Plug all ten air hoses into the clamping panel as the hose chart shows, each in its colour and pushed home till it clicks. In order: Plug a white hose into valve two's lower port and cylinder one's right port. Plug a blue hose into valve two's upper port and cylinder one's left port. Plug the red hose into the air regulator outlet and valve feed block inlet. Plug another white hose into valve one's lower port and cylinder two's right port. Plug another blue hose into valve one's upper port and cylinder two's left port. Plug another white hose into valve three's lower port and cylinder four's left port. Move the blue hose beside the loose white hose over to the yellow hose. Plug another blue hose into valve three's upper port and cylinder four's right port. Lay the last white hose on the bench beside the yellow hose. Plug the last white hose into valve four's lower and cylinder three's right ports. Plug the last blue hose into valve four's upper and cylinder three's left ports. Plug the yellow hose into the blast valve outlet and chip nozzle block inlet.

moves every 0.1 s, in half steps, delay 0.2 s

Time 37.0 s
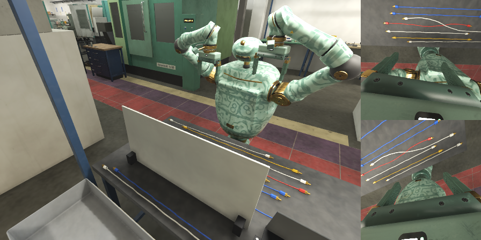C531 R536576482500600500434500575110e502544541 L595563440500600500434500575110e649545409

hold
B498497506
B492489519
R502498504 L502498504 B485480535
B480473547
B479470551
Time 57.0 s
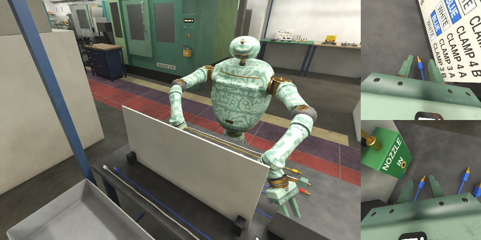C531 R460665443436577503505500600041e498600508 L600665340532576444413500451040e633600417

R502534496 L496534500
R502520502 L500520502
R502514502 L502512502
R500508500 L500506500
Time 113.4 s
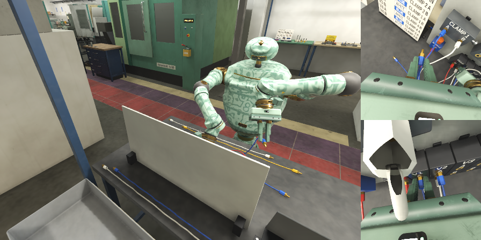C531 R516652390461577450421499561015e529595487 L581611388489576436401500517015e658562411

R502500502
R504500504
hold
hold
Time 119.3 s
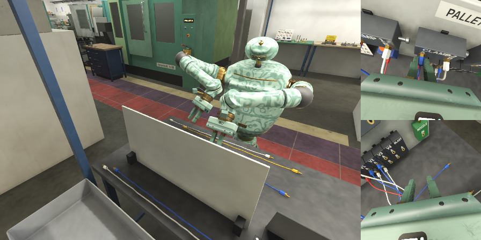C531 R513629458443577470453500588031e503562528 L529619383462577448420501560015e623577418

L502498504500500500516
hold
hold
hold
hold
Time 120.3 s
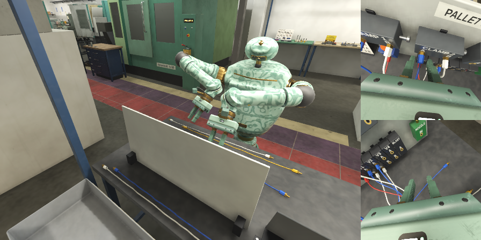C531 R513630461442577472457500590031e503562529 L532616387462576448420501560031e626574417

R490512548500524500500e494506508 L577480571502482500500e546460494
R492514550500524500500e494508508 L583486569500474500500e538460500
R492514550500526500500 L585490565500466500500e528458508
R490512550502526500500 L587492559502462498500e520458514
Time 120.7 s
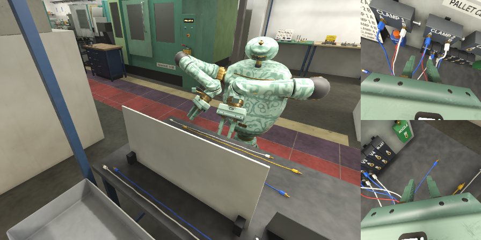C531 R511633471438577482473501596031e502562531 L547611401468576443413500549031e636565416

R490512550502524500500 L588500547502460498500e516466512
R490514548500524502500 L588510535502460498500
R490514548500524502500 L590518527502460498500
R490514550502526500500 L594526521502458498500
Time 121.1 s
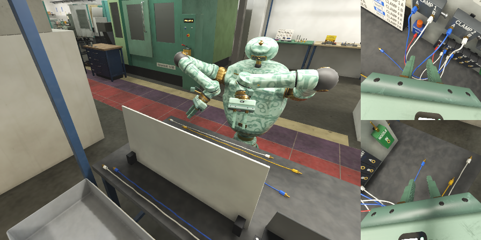C531 R509635481436577494492501600031e501563533 L566611411485576437403499523031e641557417

R490514548500526500500 L596532515500458498500
R492516548500524500500 L598538511500460498500
R492516548500524500500 L600542509500460498500
R490516548500524500500 L600544507502460498500
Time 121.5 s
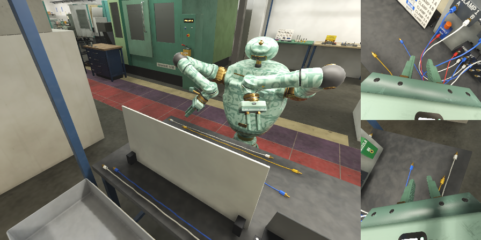C531 R507639492436577506511501599031e499565536 L586618414504576435400500494031e646556416

R490518548502524500500 L600546505502460500500e536528478
R490518546502526500500 L600548501500460500500e540534476
R490520546500526500500 L600550501500460498500
R490524544500524500500 L600552501500460498500
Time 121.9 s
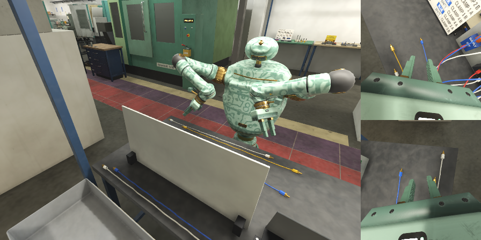C531 R505643501438577517526500596031e498567540 L605626415520577439405499469031e652559413

R490530542500524500500 L598554501500460498500
R490534538500524500500 L596556501502460498500
R492542528500522500500 L592562499502460500500
R494548518500518500500 L584568499500462500500
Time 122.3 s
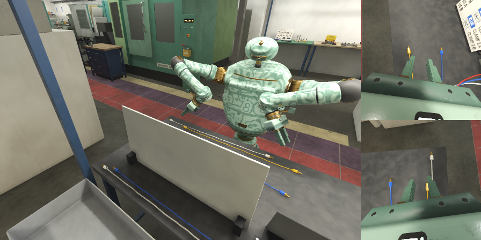C531 R503650512443577530546500589031e495573545 L629639414539576449420500439031e665569408

R496546510500514500500 L560574497500468498500
R496538504500510500500 L534574498500474498500e510564488
R496530502500506500500e496530494 L516562498500482500500
R498522502500504500500e496522498 L508544498500488500500
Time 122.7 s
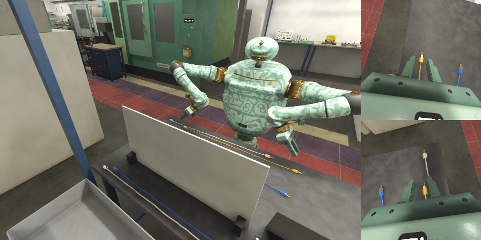C531 R502659514447577536556500583031e493580543 L642655413551576460438500422031e672582405

R500512502 L504522500
hold
hold
hold
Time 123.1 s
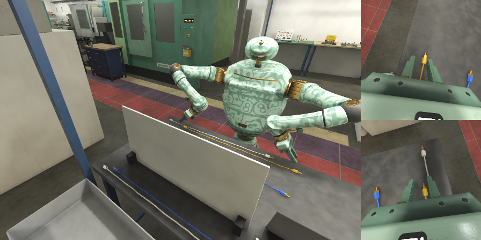C531 R501663514447576537558500582031e493583542 L643661413553576463442500418031e672587404

L500500500
B499494500
B497482500
B496470500
B495462500
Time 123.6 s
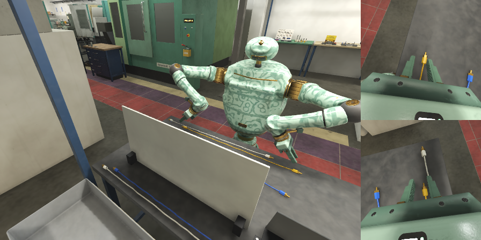C531 R501662515447576537557500582031e490583545 L642662414553577463442500418031e670587406

B494458500
B494458500
B495461500
B496470500
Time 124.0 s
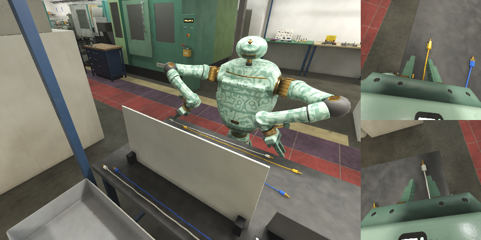C531 R488663528447577537558500582031e478583557 L630661426553576463442500418031e657587419

B498482500
hold
hold
hold
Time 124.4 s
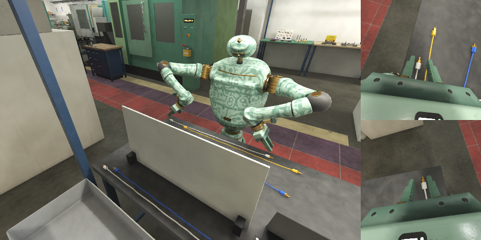C531 R480663536448577537558500582031e471583564 L622661434553576463442500418031e651587425

hold
R500534504 L498532502
R504562504 L498562502500502502500
R504558502 L500560500
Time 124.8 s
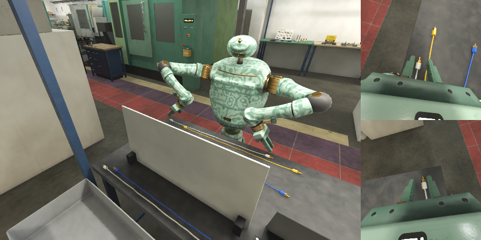C531 R480663536447577537558500582031e471585563 L622662434553576463442500418031e650589425

R500538502 L500538500
R500524504 L502522502
R502514502 L500512502
R502508500 L500508502500500500500
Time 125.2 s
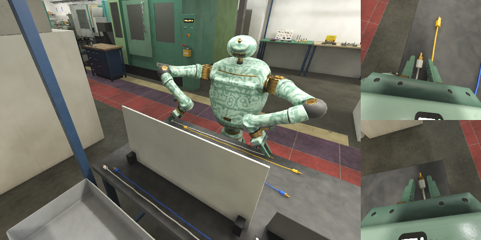C531 R481674536447576537558500582031e471590560 L622673434552577463442500419031e649594424

hold
hold
R500504498498500498469 L500500500500500500469
hold
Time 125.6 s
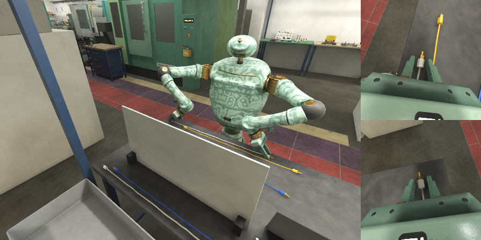C531 R481676536447576538558500582031e471591559 L622675434552577462442500419031e648596424

hold
hold
hold
hold
hold
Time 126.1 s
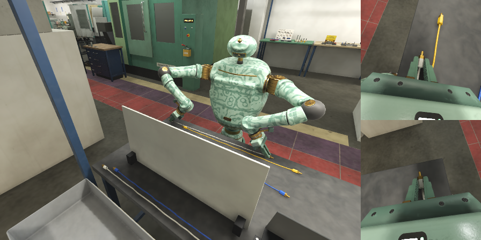C531 R481676536448577538558500582015e471592560 L622675434552577462442500419015e648596424

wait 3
R500486498 L498478502
R502466498 L494452504
R506442500 L490426506500502500500
R508426498 L486410508500504500500
R508418488502496502500 L472404508500510500500
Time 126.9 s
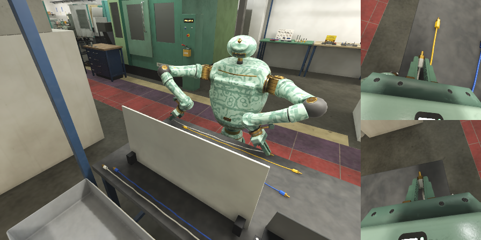C531 R481669536448577536557500582015e471587562 L620666435552577462441500419015e649589424

R506416478502490502500 L456406506500516498500e476436508
R504416468500484500500 L442410503500522498500e464438514
R502420460500480500500 L436412503500528498500e464436516
R502422456502478500500 L430416503500530500500
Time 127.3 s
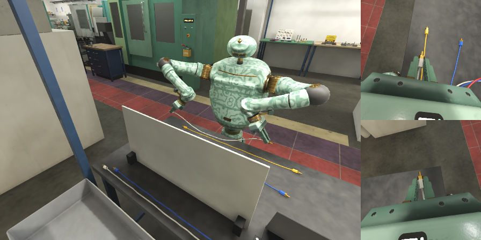C531 R483651531445577532551500586015e473574563 L612645436547577456432500427015e645575427

R502424454502476500500 L426424503500532500500
R502428448500474500500 L420434503500534500500
R501432442500472502500e518464492 L414444505498536500500
R501440440500470502500e516470492 L412456507498538502500
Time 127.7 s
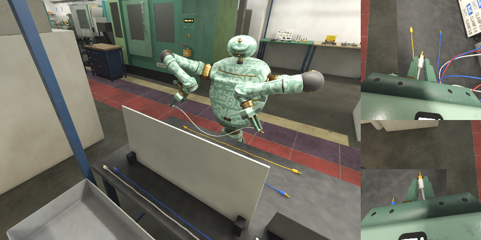C531 R483634520440577522535500594015e478563562 L595629437535577446416501446015e636562432

R503450438500468500500 L414464507500538502500
R505458438498468500500 L414470505500538500500
R505464438498468500500 L412476505500538500500
R503470436500468500500 L410482507500538502500
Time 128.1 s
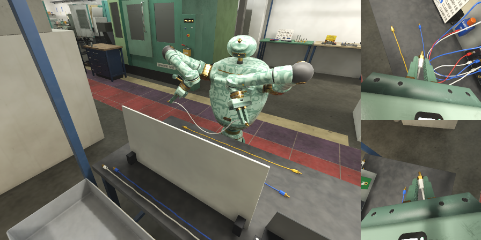C531 R483623507436577508512500599015e482557559 L576620439519576438404501471015e626556437

R503474436500468500500 L412486507500538502500e464504510
R505478436498470500500 L412492505500538502500e466514504
R505480436498468500500 L412496505500538502500
R505484436500468500500 L412500501500538502500
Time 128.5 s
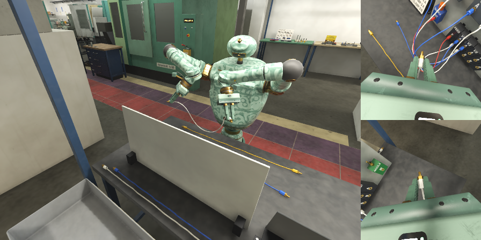C531 R484617492436577493488500599015e484555556 L557617441501577436400501499015e617556440

R505486438498468500500 L412506499500540502500
R503488436498468500500 L412516493500538502500
R501488434498468500500 L414528489500538502500
R501490434500468500500 L420546481500538500500
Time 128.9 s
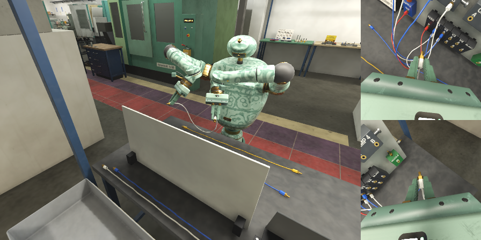C531 R484614478440577478465500594015e484556552 L537618441483577438404501527015e610561441

R501494432500468500500 L428562473500534502500
R497496430498470500500 L440578465500528502500
R493500430498468500500 L454588458500522502500e490578480
R489508428498468500500 L460590454500518502500e488582484
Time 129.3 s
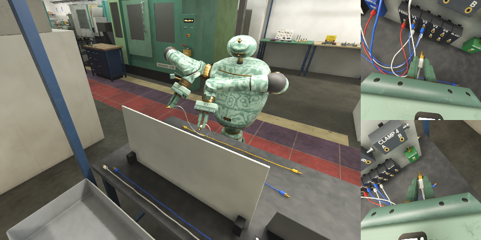C531 R484613463447577465444500583015e484559547 L521631435468577444413501550015e605573439

R483516426498470500500 L460590452500516502500
R477526424498472500500 L458590450500512500500
R473530428498474500500 L458584450498506500500
R471526438498482500500 L460570450498502502500
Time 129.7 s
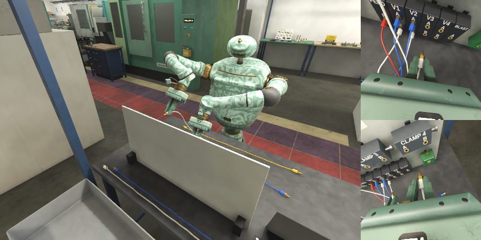C531 R481615449455577454429500570015e484564543 L513648427463577448419500559015e602585437

R472518450498488500500 L464554452
R478508462 L472530458
R482504474 L480512466
R490500488 L490504482
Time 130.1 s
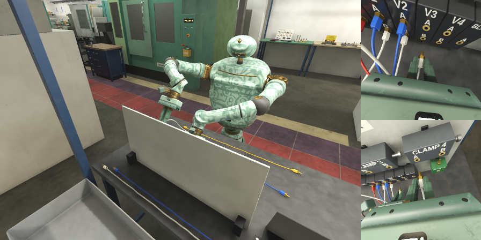C531 R474620435461577449420500560015e485572534 L503661415462577449420500560015e594600442

L498502494
hold
L504500500500500500500
R500500502
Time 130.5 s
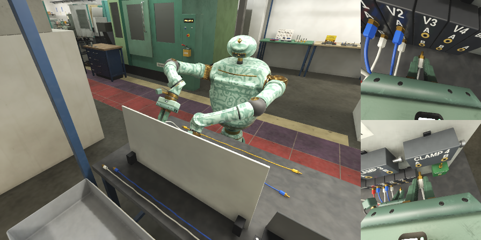C531 R473620433461576449420500560015e486573533 L501662413461576448420500560015e593601443

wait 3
R500500502 L500498502
hold
hold
R502498502 L502498500
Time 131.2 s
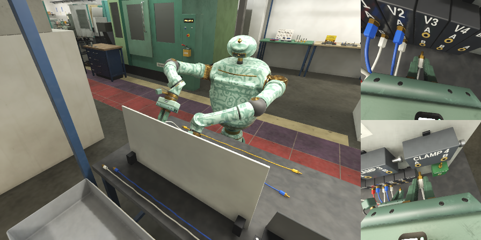C531 R472620433461576449420500561015e486573533 L501662413461577449420500560015e593601443

hold
R498496496 L500496496
R492496488 L498496486
R492498484 L496498482
R494498486 L494498484
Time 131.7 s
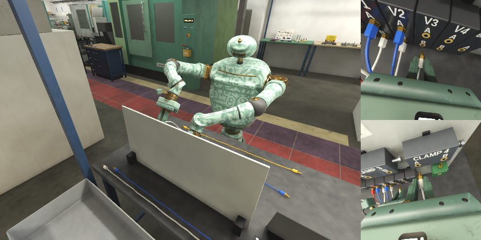C531 R472620433461576449420500561015e487573532 L501662412461577449420500560015e593601444

R494496490 L492496490
R494496494 L494496492
R494498492 L494498492
R492498488 L492498488
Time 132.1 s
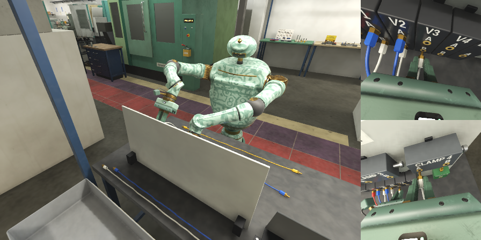C531 R470620430461577449420500561015e488574530 L499662409461577449420500560015e591602445

R494498490 L494498488
hold
L496498492
hold
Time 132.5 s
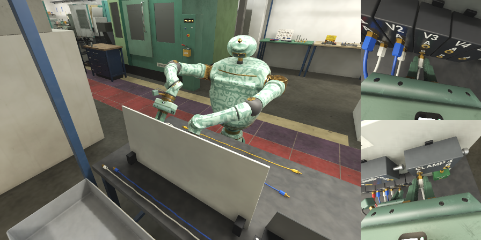C531 R469620429461577449421500561015e489575528 L498662408462577449420500560015e589603447

hold
hold
R494498490 L494498488
R488498484 L488496482
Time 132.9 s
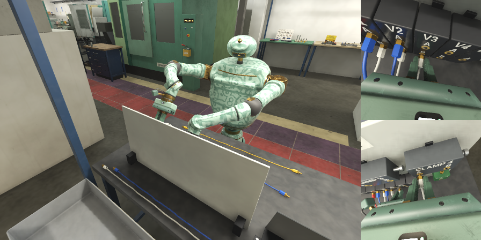C531 R469620428461577449421500561015e489575528 L498662408462577449420500560015e589603447

R484500478 L484496476
R482500474 L480496472
R482500476 L482498474
R488500482 L486496480
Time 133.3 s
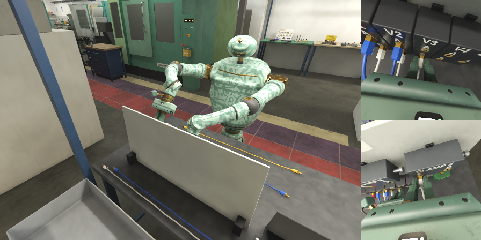C531 R468620427462578450421500561015e491576525 L497662406463578450420500560015e586605451

R496500492 L494498492
R504500502 L502498502
R504500504 L504498504
R504498504
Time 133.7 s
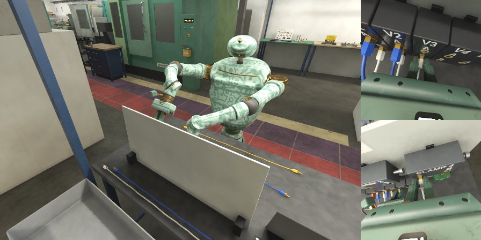C531 R468620427461577449421500561015e490575527 L497662406462577449420500560015e588604448

hold
hold
hold
R504498504500500500516 L504498502500500500516
hold
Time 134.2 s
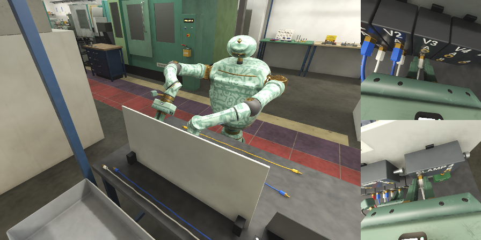C531 R468620427461576449420500561015e489575527 L497662406461577449420500560015e589603448

hold
hold
hold
L500498502
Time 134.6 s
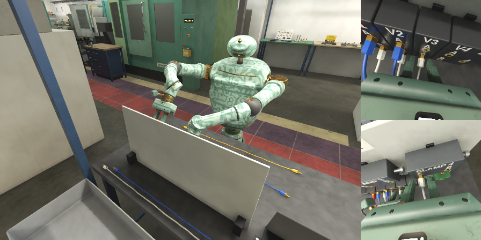C531 R468620427461576449420500561031e489575528 L498662406461577449420500560031e589603447

hold
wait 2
R508484512 L508482512
R518470526 L520462526
R532466550500504500500 L538448544500496500500
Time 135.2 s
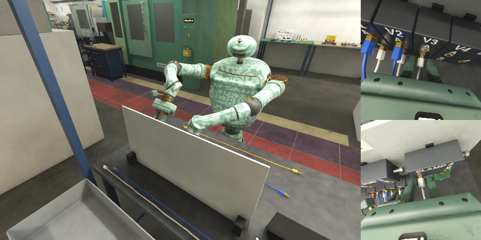C531 R468620428461576449420500561031e489574529 L498662407461577449420500560031e590602446

R543472570500506500500 L555444558500492500500e544442464
R543478584502508498500 L565440559502488500500e548440468
R537484592504508498500 L569436557502486498500e546438476
R531484596504508498500 L574436551504484498500
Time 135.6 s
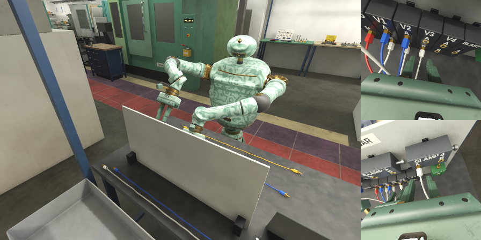C531 R476613439459576449422500563031e485566539 L507650417463576447418500557031e599590438

R525482598504508496500 L576434545504482498500
R519482600506508496500 L580434541504482496500
R517482602506508496500 L582434539504480496500
R515482600506506496500e485494574 L582434537504478496500
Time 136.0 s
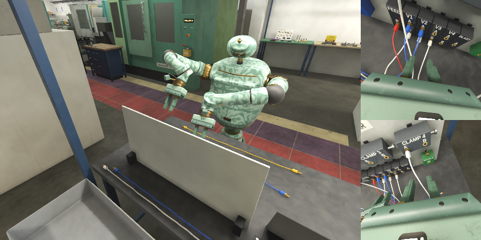C531 R482610460458578453426501567031e481561555 L523636427469577445412499548031e609576435

R513482600506506496500 L582434537506478496500
R511484602506508496500 L582434535506480498500
R511482602506508494500 L582434533504480498500
R513482600506506494500 L584434533504478498500
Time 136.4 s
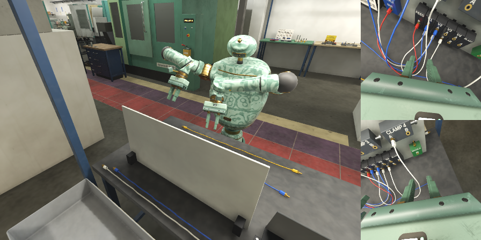C531 R486606482458580457429501571031e478560572 L540622435479580443406499535031e619563436

R511482598506506496500 L582434535506478498500
R509484590506506496500 L576440531506480498500e546464512
R509486578506506496500 L568446527504482498500
R507490560506504496500 L552458522504486498500
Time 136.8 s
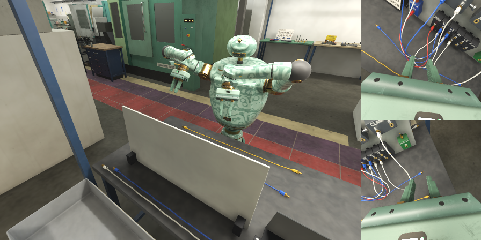C531 R488602503459583461432501574031e478562590 L558608442487581443402499521031e630553438

R506492544504504498500 L536470516502490498500
R504496524 L520484508502494498500
hold
hold
